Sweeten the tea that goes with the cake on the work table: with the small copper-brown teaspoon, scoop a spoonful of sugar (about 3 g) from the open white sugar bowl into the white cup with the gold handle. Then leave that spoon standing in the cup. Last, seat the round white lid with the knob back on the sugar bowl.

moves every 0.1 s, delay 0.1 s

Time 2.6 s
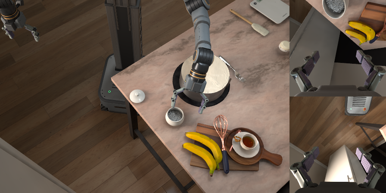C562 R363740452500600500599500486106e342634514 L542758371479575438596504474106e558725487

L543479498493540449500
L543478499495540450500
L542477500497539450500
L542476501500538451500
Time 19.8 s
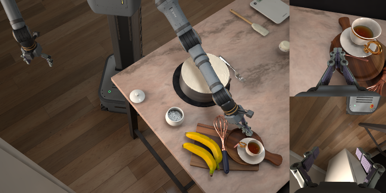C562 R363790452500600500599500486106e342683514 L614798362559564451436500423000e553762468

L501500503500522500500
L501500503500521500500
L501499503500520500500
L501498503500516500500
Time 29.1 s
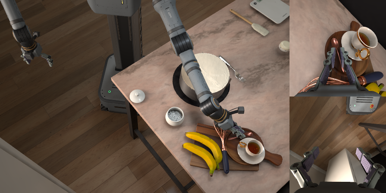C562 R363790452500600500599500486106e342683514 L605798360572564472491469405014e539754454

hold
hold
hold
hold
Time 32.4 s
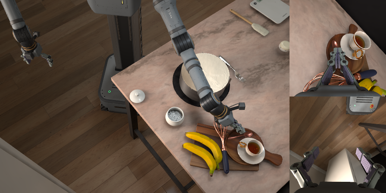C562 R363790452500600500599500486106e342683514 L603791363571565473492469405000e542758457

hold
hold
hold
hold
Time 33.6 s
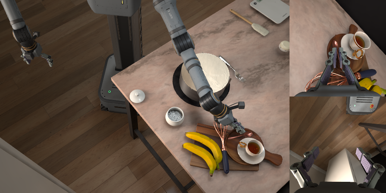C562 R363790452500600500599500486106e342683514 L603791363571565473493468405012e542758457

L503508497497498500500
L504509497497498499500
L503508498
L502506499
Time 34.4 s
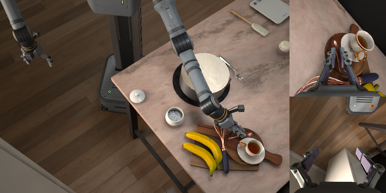C562 R363790452500600500599500486106e342683514 L605796361572564472495465406013e540755454

hold
L500500502
L500502502
L500504503
L500505502
L500506502
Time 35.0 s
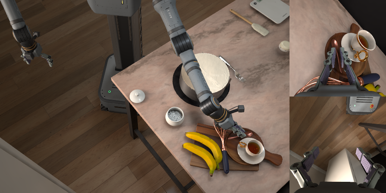C562 R363790452500600500599500486106e342683514 L605797361572564473495465406013e540755454

L500506502
L499505502
L499498502
hold
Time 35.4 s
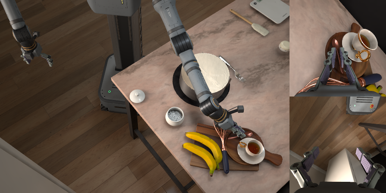C562 R363790452500600500599500486106e342683514 L605798361573563472495465406013e540755454

L500498501
hold
hold
hold
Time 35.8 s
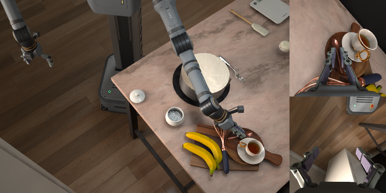C562 R363790452500600500599500486106e342683514 L605798361572564472495465406013e540755454

L499499500500500501500
L499500499
L499502498
L499504500
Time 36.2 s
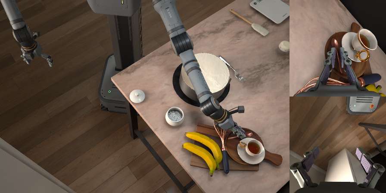C562 R363790452500600500599500486106e342683514 L605798360572564473495465406013e539754453

L499505500
hold
hold
L499505501500500501487
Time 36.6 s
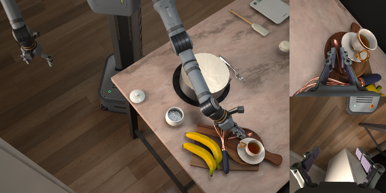C562 R363790452500600500599500486106e342683513 L605798360572564473495465406013e539752452

hold
hold
hold
L500503500
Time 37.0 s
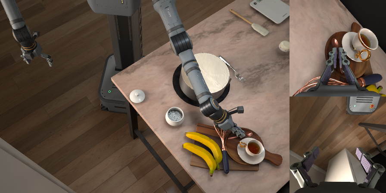C562 R363790452500600500599500486106e342683513 L605798360572564473495465406003e539752452

hold
hold
L499504502
hold
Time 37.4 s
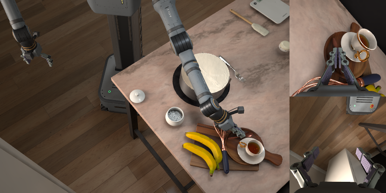C562 R363790452500600500599500486106e342683513 L605798360572563472495464407001e539752452

hold
hold
L499505501501500501510
hold
hold
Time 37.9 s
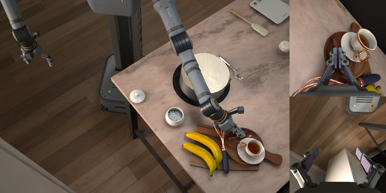C562 R363790452500600500599500486106e342683513 L605798360572564472496465407002e538751451

hold
hold
L500505501500501501492
hold
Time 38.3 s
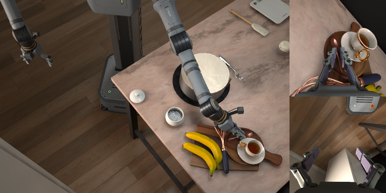C562 R362790452500600500599500486106e342683513 L605798360572564473496465406015e538750451

hold
hold
hold
L500504501
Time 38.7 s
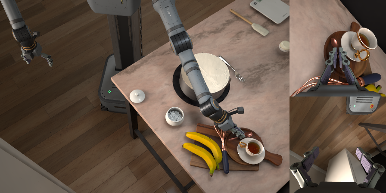C562 R363790452500600500599500486106e342683513 L605798360572564472495465406006e538751451

hold
hold
hold
L500502501
L500500500
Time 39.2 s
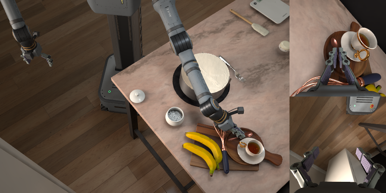C562 R362790452500600500599500486106e342683513 L605798360572564472495465406006e538751452

L500500499
L499501499
L499502499
L499503500
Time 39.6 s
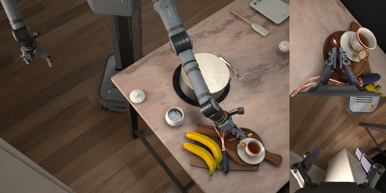C562 R363790452500600500599500486106e342683513 L605798359572564472495465406006e538749451

hold
hold
hold
L500503501500500501494
L500504501
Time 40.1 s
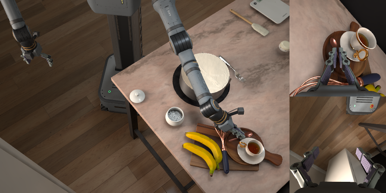C562 R363790452500600500599500486106e342683513 L605798359572564472495465406006e538748450

hold
hold
L499504502500500500500
hold
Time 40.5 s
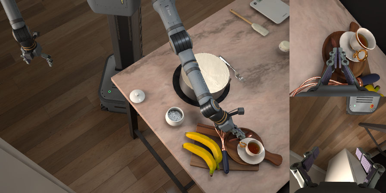C562 R363790452500600500599500486106e342683513 L605798358572564472495464407002e538747450

hold
hold
hold
L499503503
L499501503
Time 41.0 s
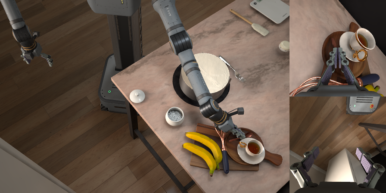C562 R363790452500600500599500486106e342683513 L605798358572563472495464407001e538748450

L500500504
hold
L500499505
hold
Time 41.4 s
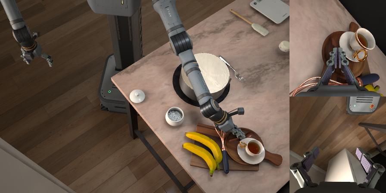C562 R363790452500600500599500486106e342683513 L605798358572564472495464407001e538750451

L500499505
hold
hold
hold
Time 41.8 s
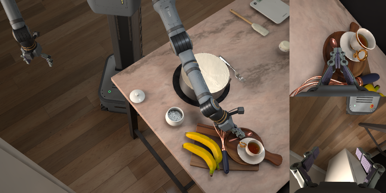C562 R363790452500600500599500486106e342683513 L605798359572564472495465407000e538751452

hold
hold
L500499502
hold
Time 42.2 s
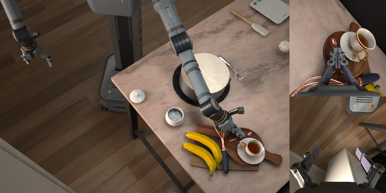C562 R363790452500600500599500486106e342683514 L605798359572564472495465407000e539751452

L500499502501501500510
L501498503504504500500
L502497503506507500500
hold
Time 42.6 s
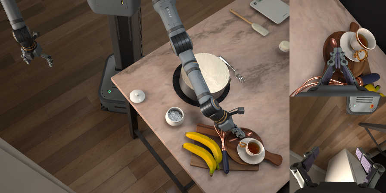C562 R363790452500600500599500486106e342683514 L605798359571564472493467406000e539752452

L501498503503504499500
hold
L499500503
L499501502
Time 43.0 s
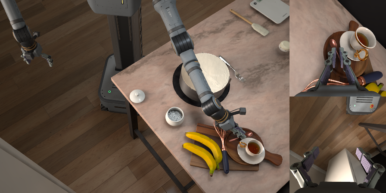C562 R363790452500600500599500486106e342683514 L606798359570565471489470405010e540753453

L500502502
L500502502500500500503
L500501503500500500503
L500501504500500500503
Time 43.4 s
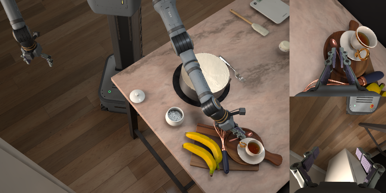C562 R363790452500600500599500486106e342683514 L606798359571565471489470405010e539752453

L500501504500500501495
L500501504
L500501504
L500502504501500500500
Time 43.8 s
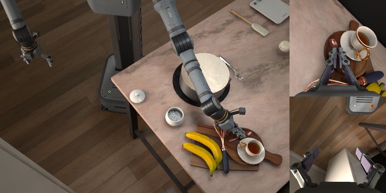C562 R363790452500600500599500486106e342683514 L606798360570565471489470405005e540753453

hold
hold
hold
L500500503505503499506
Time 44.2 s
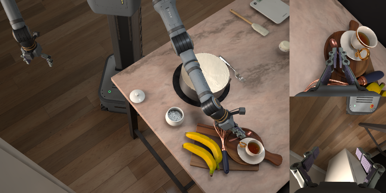C562 R363790452500600500599500486106e342683514 L606798360570565471488470405005e540753453

L499499502509507497500
L499498501512510496500
L499497500513510495500
L499497500509507496500
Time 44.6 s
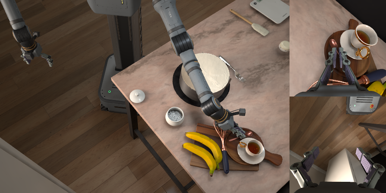C562 R363790452500600500599500486106e342683514 L605798360570565472481479404011e539752453

L498498501
L498500502502502499500
L499501502
L500501503500501500503
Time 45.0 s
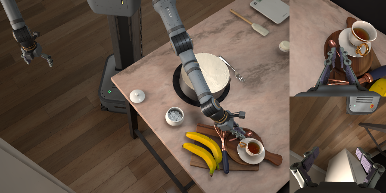C562 R363790452500600500599500486106e342683514 L605798359571565473476486404011e539751452

L500500504500500500503
L500499505500500500503
L501499505500500500493
L501499505
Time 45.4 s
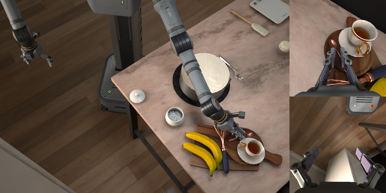C562 R363790452500600500599500486106e342683514 L605798360571565472475486404014e539752452

L501500505
hold
L501499505
hold
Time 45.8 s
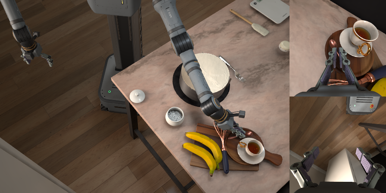C562 R363790452500600500599500486106e342683514 L606798360571565472475486404006e540754454

hold
hold
L500500503
hold
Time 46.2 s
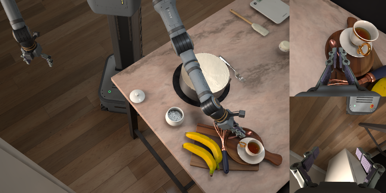C562 R363790452500600500599500486106e342683514 L606798361571565472475486404006e540755454

hold
hold
L501500502
L502500501
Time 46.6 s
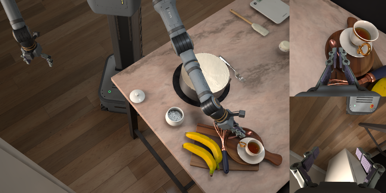C562 R363790452500600500599500486106e342683514 L606798361571565472475486404006e540755454

L503500501
L505500501499499501500
L506500501
L507501502498499501500
